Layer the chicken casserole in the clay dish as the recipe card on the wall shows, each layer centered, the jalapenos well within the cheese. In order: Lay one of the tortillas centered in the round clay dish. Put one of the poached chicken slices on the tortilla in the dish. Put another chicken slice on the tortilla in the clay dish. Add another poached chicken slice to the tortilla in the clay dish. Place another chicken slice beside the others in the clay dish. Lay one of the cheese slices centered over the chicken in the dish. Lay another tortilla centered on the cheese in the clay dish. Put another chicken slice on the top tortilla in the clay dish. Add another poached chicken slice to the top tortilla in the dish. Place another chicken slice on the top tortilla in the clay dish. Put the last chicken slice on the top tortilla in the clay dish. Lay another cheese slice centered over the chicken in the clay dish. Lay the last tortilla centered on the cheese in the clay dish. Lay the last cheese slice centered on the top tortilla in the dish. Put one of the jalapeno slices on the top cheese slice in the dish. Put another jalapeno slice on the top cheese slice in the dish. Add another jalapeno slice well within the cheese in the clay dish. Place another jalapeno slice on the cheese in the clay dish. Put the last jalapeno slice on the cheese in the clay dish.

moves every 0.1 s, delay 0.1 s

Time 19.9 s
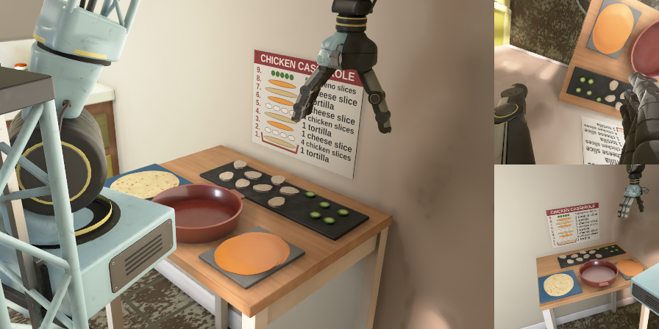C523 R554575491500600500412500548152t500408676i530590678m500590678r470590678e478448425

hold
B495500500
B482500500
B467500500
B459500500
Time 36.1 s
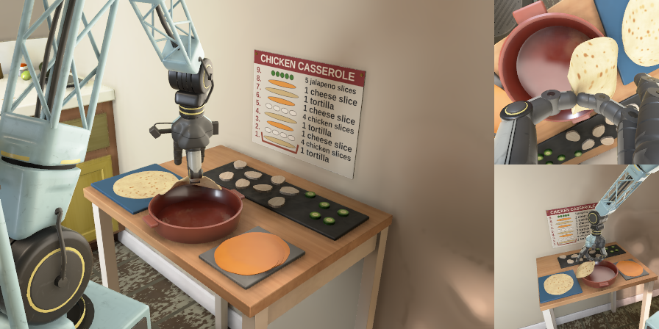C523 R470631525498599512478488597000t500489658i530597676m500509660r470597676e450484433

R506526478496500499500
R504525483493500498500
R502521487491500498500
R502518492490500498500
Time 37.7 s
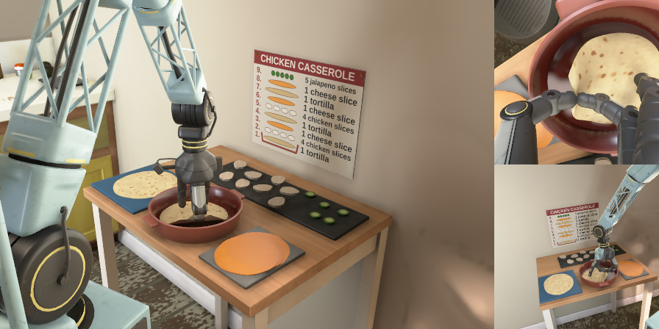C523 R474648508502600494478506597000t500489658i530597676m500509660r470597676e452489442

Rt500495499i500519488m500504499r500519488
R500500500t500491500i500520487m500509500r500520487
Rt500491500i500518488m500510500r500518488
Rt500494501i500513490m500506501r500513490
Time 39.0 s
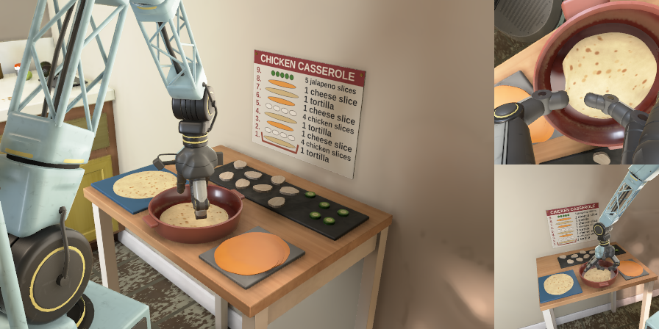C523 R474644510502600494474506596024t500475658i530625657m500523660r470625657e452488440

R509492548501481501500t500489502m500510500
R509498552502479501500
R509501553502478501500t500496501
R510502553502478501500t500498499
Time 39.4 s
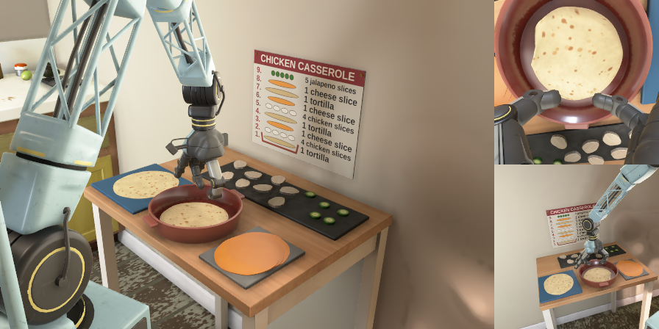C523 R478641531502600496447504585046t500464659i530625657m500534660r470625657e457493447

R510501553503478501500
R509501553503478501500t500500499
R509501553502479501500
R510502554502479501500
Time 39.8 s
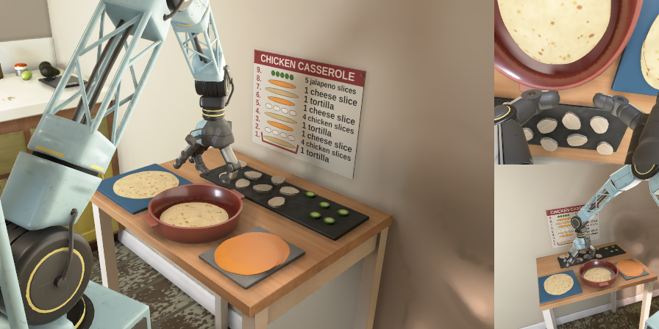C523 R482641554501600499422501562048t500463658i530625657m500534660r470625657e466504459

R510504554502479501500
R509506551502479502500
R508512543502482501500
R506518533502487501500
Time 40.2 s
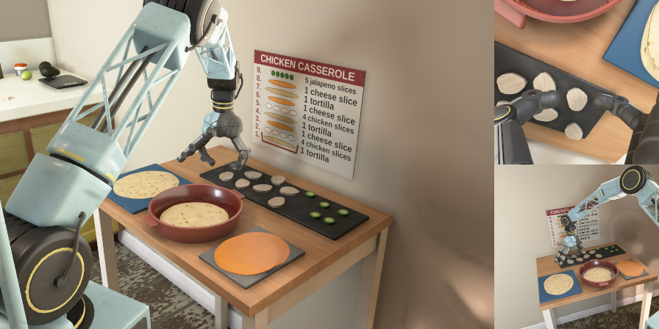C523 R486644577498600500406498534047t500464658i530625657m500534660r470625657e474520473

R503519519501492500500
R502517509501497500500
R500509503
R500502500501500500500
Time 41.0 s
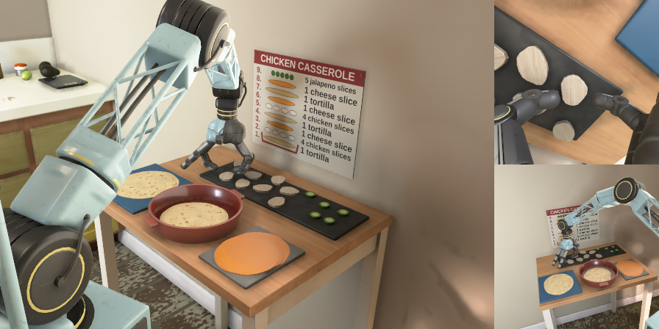C523 R488651585497600501403497524047t500464658i530625657m500534660r470625657e477531481

R500504499500496500500
R501506499500496500500
R501506498500496500500
R501505499
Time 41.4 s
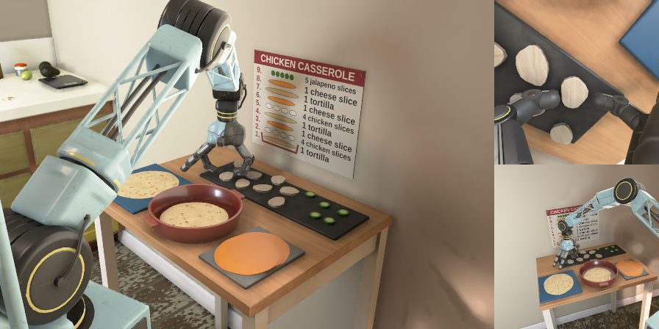C523 R488653584497600500402497519047t500464658i530625657m500534660r470625657e478532481

R501505500
R500505500
hold
R500502500
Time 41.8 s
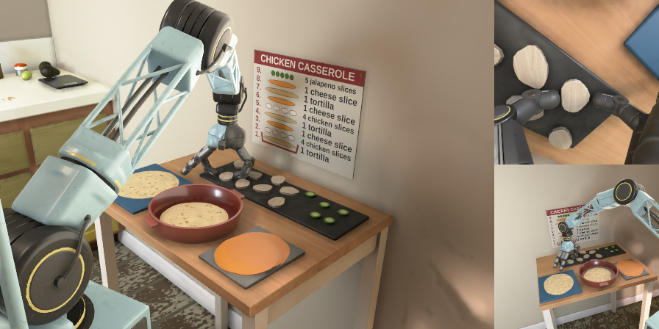C523 R488655584497600500402497518047t500464658i530625657m500534660r470625657e478533481

R500502500
R500502500
R500500500
hold
hold
Rt500499500
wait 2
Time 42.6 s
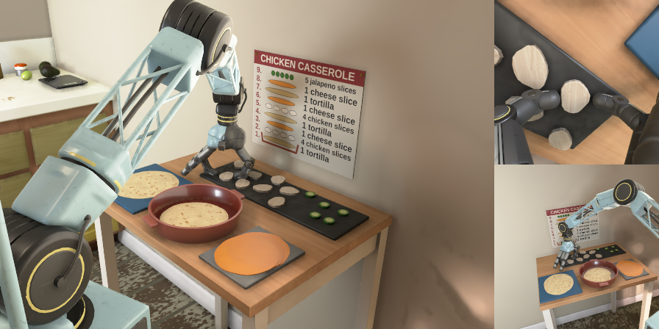C523 R488656584497600500402497518047t500464658i530625657m500534660r470625657e478533481

R500499499
Rt500501500m500499500
Rt500504500m500495500
hold
Rm500495500
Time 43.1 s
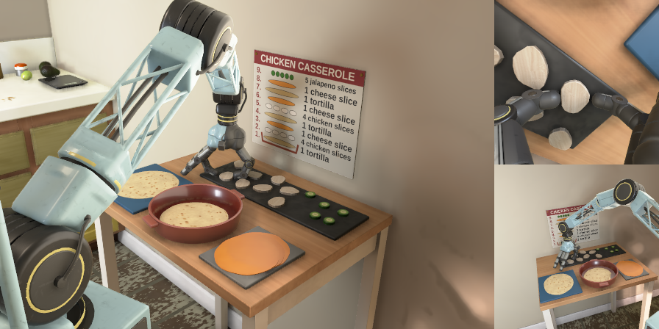C523 R488656584497600500402497518043t500465658i530625657m500532660r470625657e478533481

Rt500504500m500495500
Rt500506500m500495500
Rm500495500
Rm500494500
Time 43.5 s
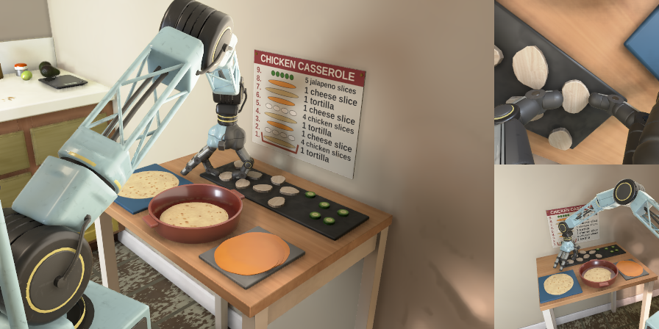C523 R488656584497600500402497518035t500469658i530625657m500527661r470625657e478533481

Rt500499500
Rt500501499i500499501m500496498r500499501
Rt500503498i500495504m500495497r500495504
Ri500493506r500493506
Ri500493506r500493506
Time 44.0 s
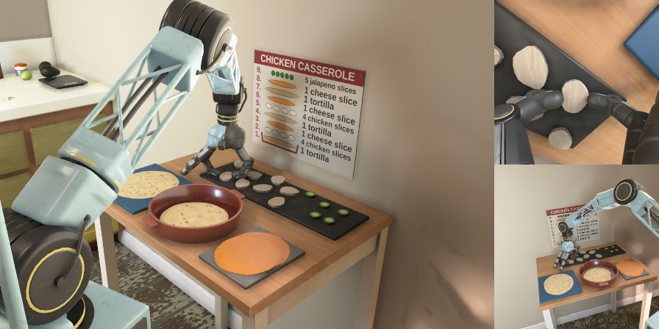C523 R488655584497600500402497518033t500469658i530623658m500525660r470623658e478533481

Ri500492506r500492506
Ri500494504r500494504
hold
R500500500i500496503r500496503
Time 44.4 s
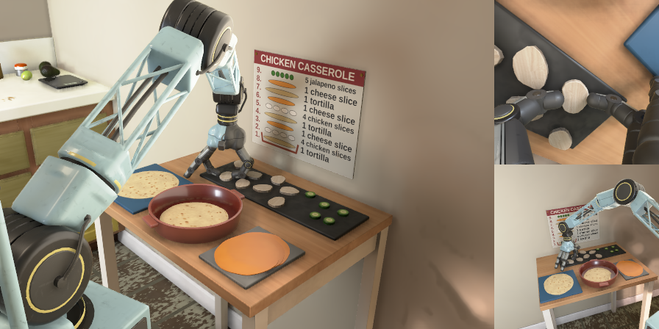C523 R488656584497600500402497518032t500470658i530613666m500525660r470613666e478533481

Ri500495503m500496499r500495503
R500499500
Ri500498501r500498501
hold
hold
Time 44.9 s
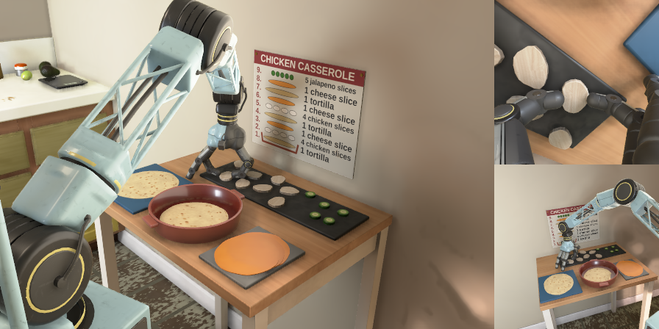C523 R488655584497600500402497518032t500470658i530608669m500525660r470608669e478533481

R500499500
hold
R500498500i500501499r500501499
R500497500
R500495500t500503500
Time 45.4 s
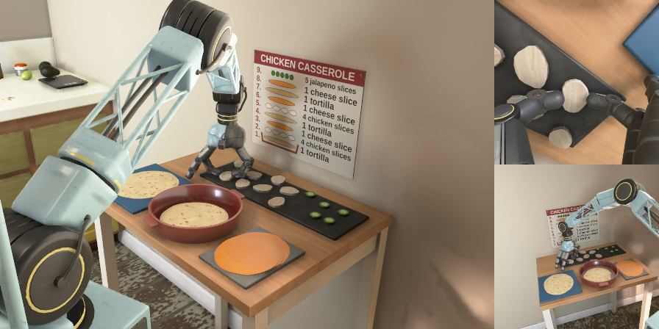C523 R488655584497600500402497518031t500470658i530608669m500525660r470608669e478532481

R500494500
R500489499
R498483495
R493476484501499501500
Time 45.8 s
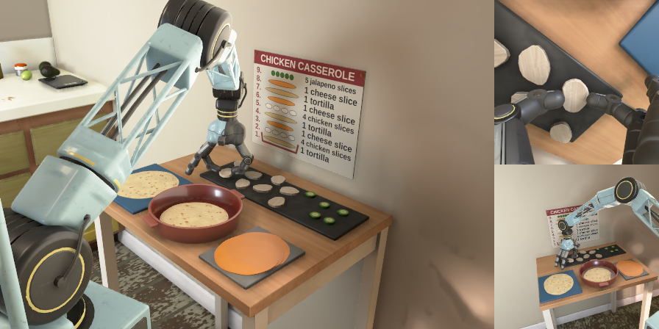C523 R488651584497600501402497518031t500471658i530609668m500525660r470609668e478531480

R488474471501499503500
R483480460500500504500
R479490454500500505500
R477497451500499505500
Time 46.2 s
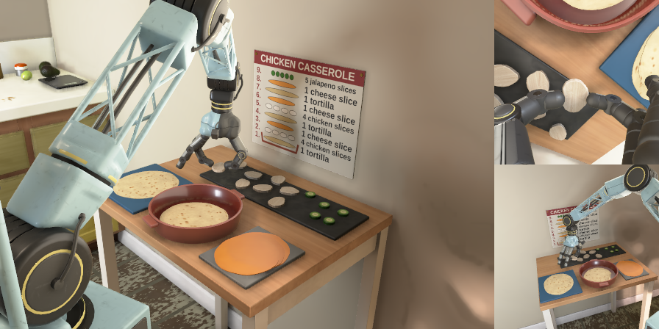C523 R482642570493600502402493517031t500471658i530609668m500525660r470609668e477518469

R477498449500499506500
R477499449500500506500
R478499449500500506500
R478499449500500506500
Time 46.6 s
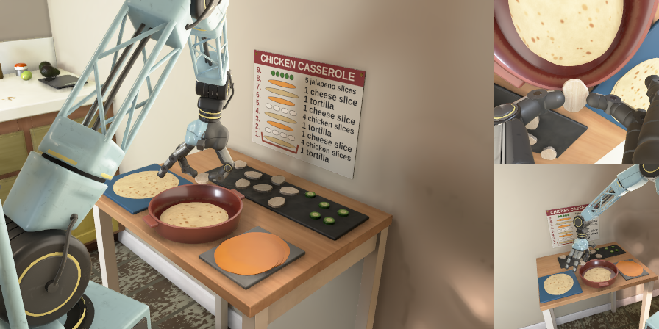C523 R472641548486599503402486516031t500471658i530609668m500525660r470609668e477505454

R478501451500499505500
R481508458500499505500
R485514467500500504500
R491520478499500503500
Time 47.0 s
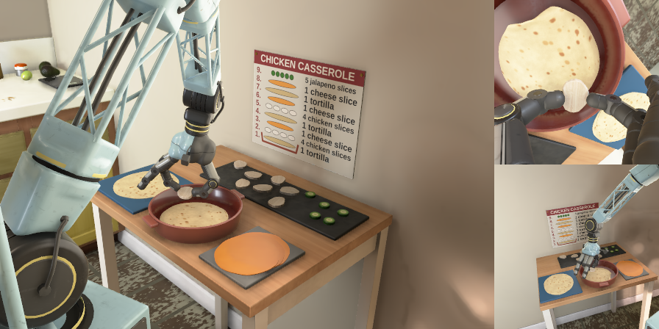C523 R463643528479598504403479516031t500471658i530609668m500525660r470609668e476497441

R494521487
R497520494500500501500
R499517497
R500510499t500500499i500504498m500499499r500504498
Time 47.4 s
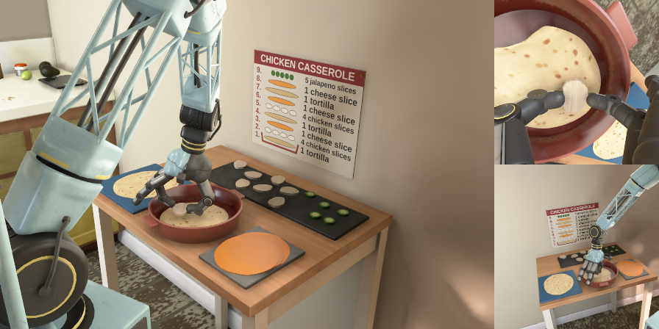C523 R460652523477597504404477515031t500471658i530609668m500525660r470609668e479498441

Rt500497500i500510493m500504500r500510493
Rt500495500i500512491m500508500r500512491
Rt500495500i500511491r500511491
hold
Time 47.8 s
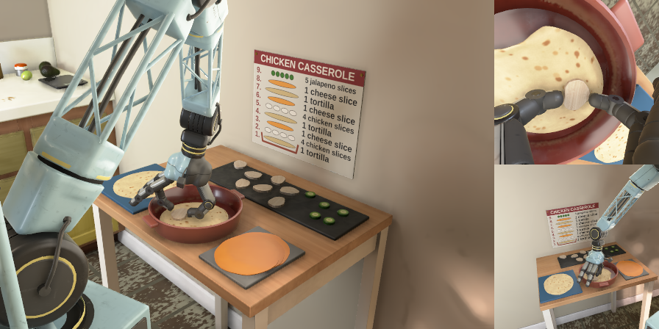C523 R460653523477597504404477515038t500468658i530619661m500530660r470619661e480500443

hold
hold
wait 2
R500492500t500498500m500502500
R501483503
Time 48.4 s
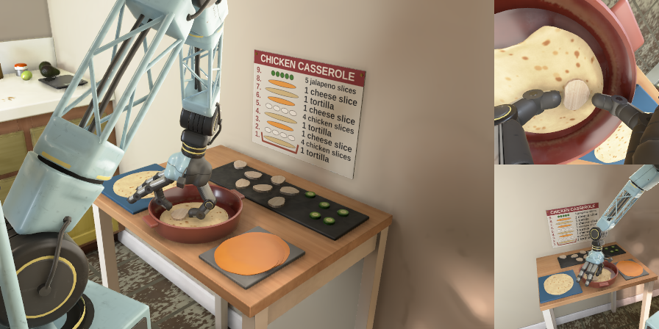C523 R460653523477597504404477515044t500465658i530624657m500533660r470624657e480500443

R505475511500500499500
R510473523499501497500
R515481536499502496500
R520493545499502495500
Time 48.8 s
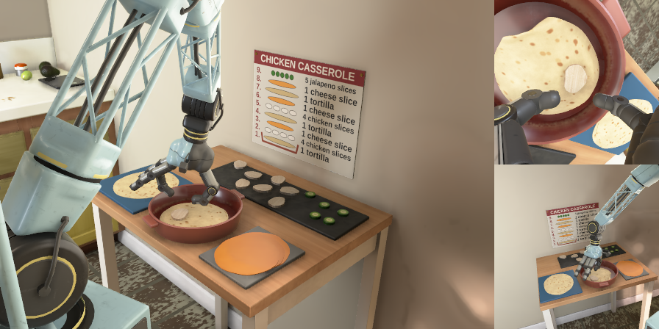C523 R463644528479598504404479516047t500464658i530624657m500534660r470624657e476497441

R523501550499502494500
R522503551499503494500
R521504550499503494500
R522504550499502493500
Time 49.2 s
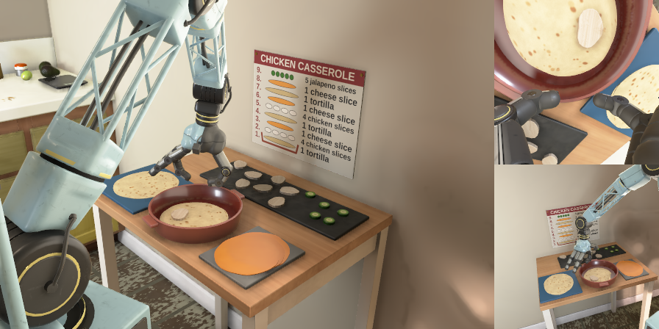C523 R472642549487599502403487520047t500464658i530624657m500534660r470624657e477505454

R523504550500502493500
R522504550500503494500
R523505550500502496500
R523505550
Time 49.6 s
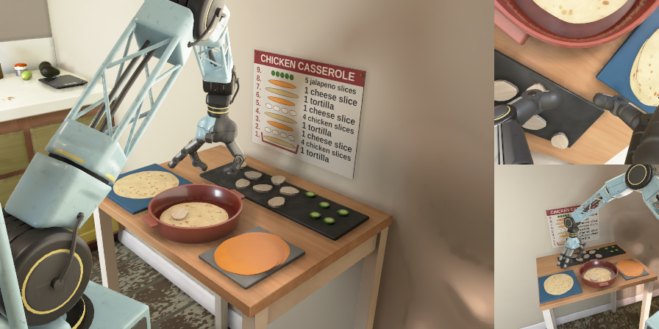C523 R482644571496600500403496524047t500464658i530624657m500534660r470624657e476518470

R523505549
R522505548
R520506543
R517507538
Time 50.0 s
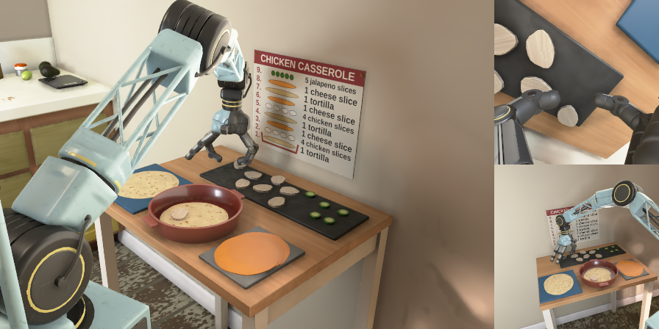C523 R492646592497600500403497525047t500464658i530624657m500534660r470624657e478537485

R514508532
R509511522
R506511512
R503505505
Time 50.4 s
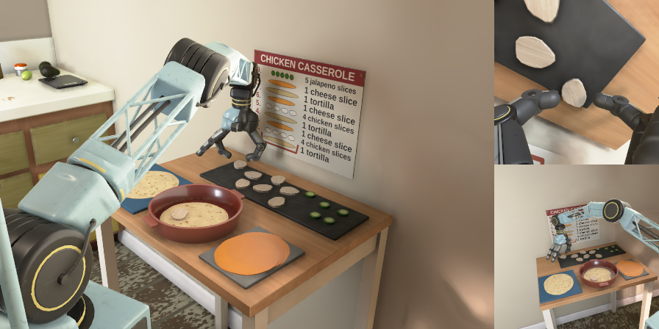C523 R498650606497600500403497525047t500464658i530624657m500534660r470624657e476555495

hold
hold
hold
R500501500500501500500
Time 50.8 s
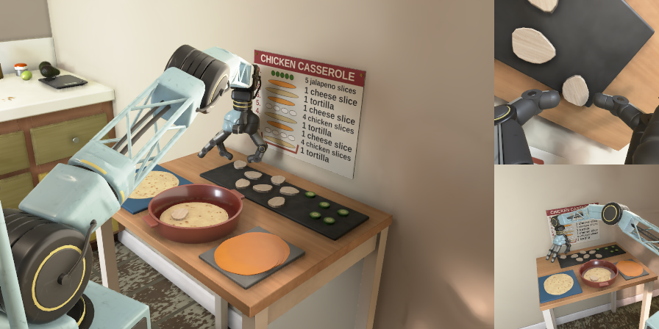C523 R499651607497600501403497524047t500464658i530624657m500534660r470624657e476558496

R500503501500505500500
R500505501500508500500
R500506501500508500500
R500505501500507500500
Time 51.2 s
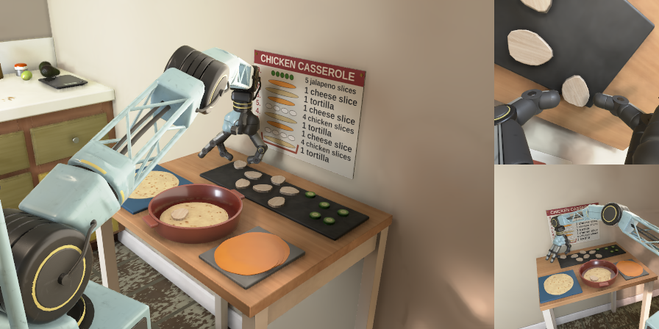C523 R499653607497600501405497531047t500464658i530624657m500534660r470624657e476558496

R500505501500505500500
R500505501
R500504500
R500503500
